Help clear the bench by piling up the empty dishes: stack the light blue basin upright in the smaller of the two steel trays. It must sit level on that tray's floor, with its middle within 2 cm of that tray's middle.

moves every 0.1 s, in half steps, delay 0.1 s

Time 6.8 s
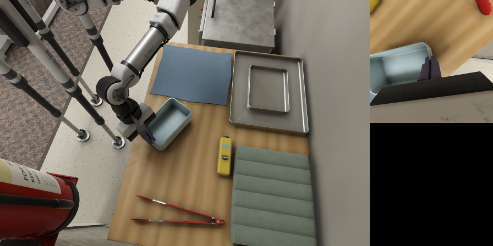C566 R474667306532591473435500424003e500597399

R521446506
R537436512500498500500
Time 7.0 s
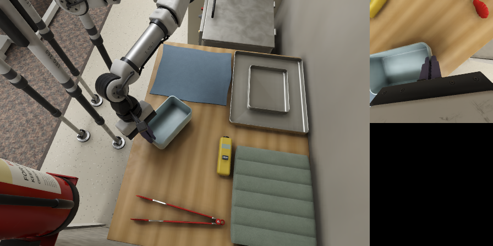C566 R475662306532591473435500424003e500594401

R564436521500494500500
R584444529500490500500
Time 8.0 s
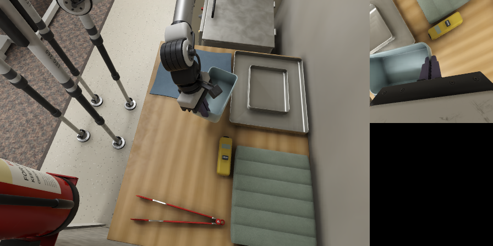C566 R521647322537591481456499410003e499590423

R607508540501480498500
R607510540501480498500
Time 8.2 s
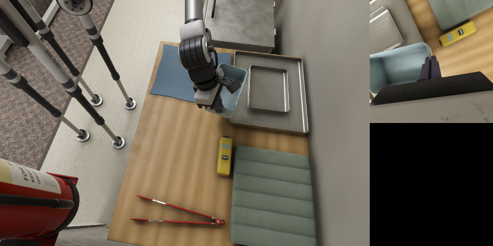C566 R533648326539591484463500407003e500591425

R608512538501480498500
R607514536501480498500
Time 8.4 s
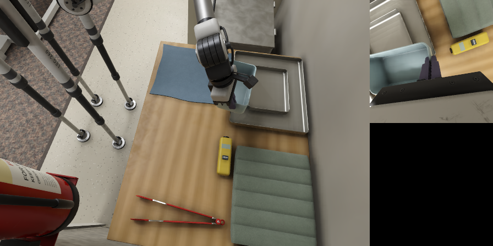C566 R544649330540591487469500405003e500593426

R605516537501482498500
R601516535500484500500
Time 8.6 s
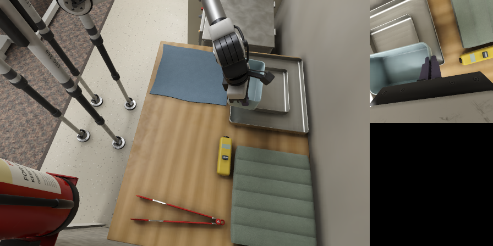C566 R555650333541591490476500403003e500594426

R588514530500488500500
R569514523501492498500
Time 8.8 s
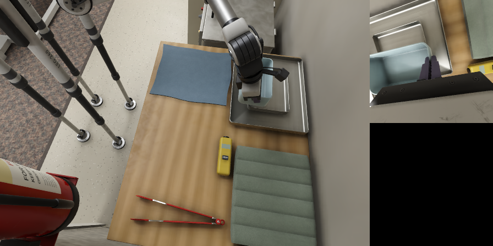C566 R567652338541591492482499402003e501598423

R547510514
R529504510
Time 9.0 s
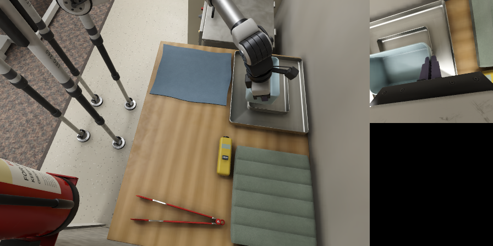C566 R572654339542591493483500401003e501599422

R513502504
hold
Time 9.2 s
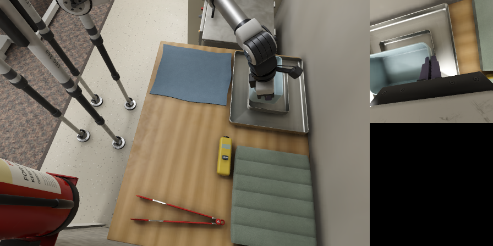C566 R574654340542591493483500401003e502599422

R500500500
hold
R502500501
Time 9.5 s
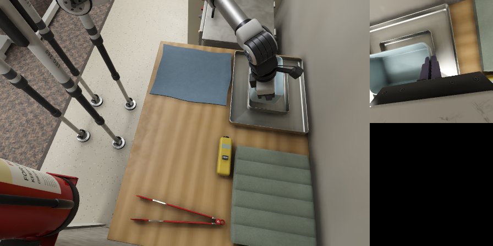C566 R574654340542591493483500401003e502600422

R512504499
R522510496
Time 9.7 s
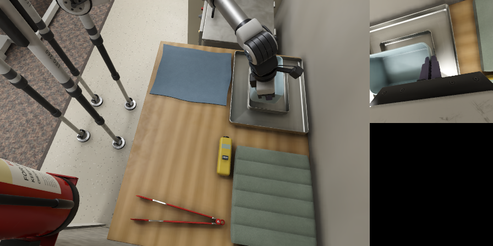C566 R575654340542591493483500401003e502600421

R531520496
R533528496
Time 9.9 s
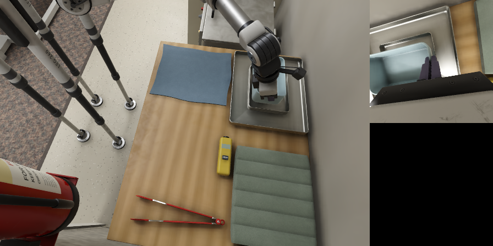C566 R577655340542591493483500401003e502601420

R525534499500498500500
R512538499
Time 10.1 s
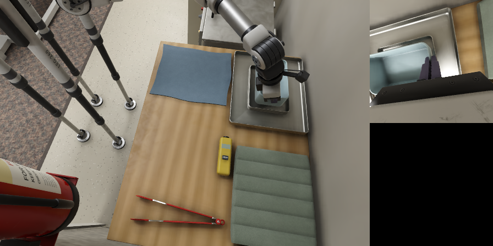C566 R580658339542591493483500401003e502603417

R504536500
R501528498
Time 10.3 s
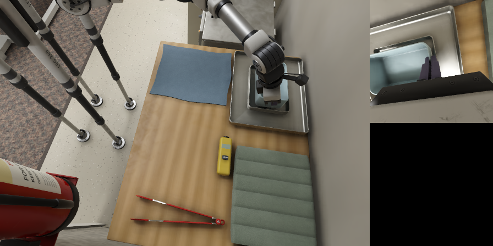C566 R582663339542591493484500401003e502606416

R500520500
R500512500
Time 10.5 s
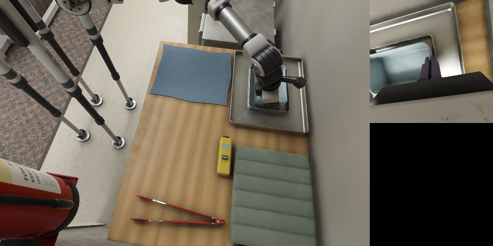C566 R582665339542591493484500401003e503607416

hold
hold
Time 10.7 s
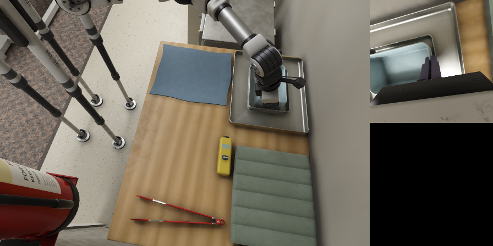C566 R582665339542591493484500401003e503607416

R500510500502500501525
hold
hold
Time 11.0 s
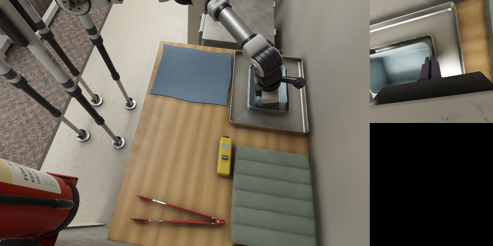C566 R582665339542591493484500401003e503607416

R500510500500500500500
hold
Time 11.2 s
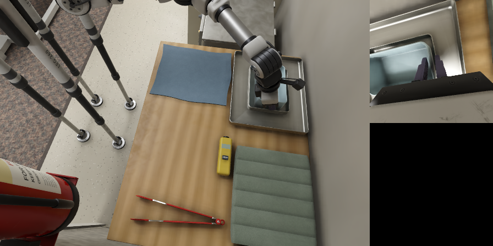C566 R582667339541591494484500401026e503607415

R499496502
R497490501
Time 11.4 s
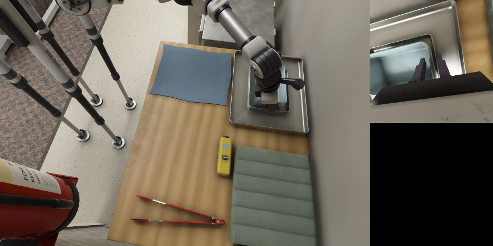C566 R582666339542591493484500401028e503607416

R495474502
R488452501
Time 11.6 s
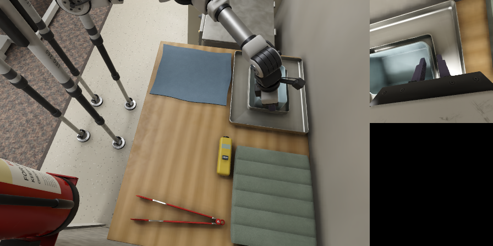C566 R581665339542591493484500401028e503607416

R480434504
R470424505501500503540
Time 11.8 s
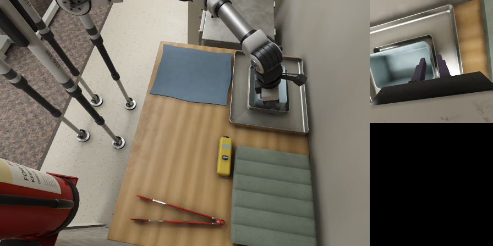C566 R580660339542591493484500401028e502605417

R461416507501500503540
R452418507500500504540
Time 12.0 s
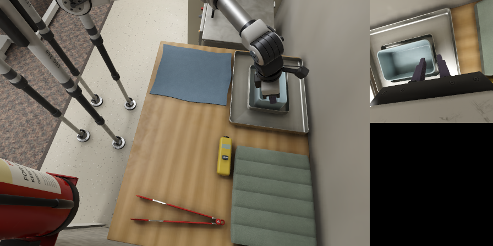C566 R575650340541591493484500401035e501598420

R448426510500500504540
R452440507502500505540
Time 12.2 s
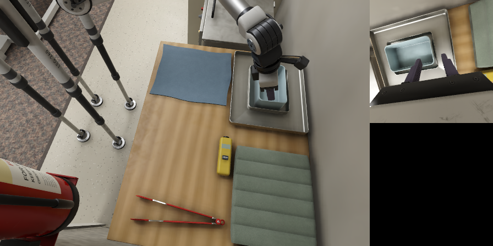C566 R570642341540591493484500401064e500593423

R462456505501500503540
R474472503501500503531
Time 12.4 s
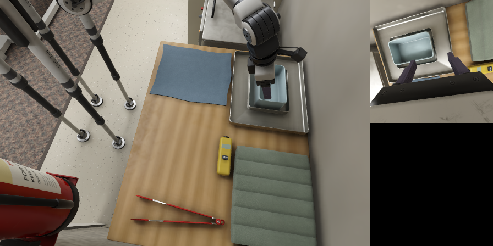C566 R566638342539592494484500401086e500591424

R487488503
hold
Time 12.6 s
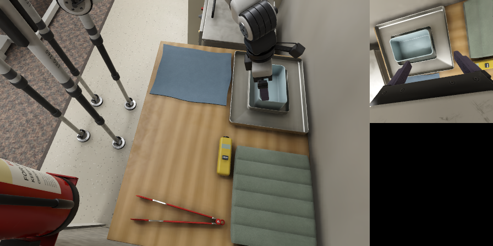C566 R564635342538592494484500401110e499589426

hold
hold
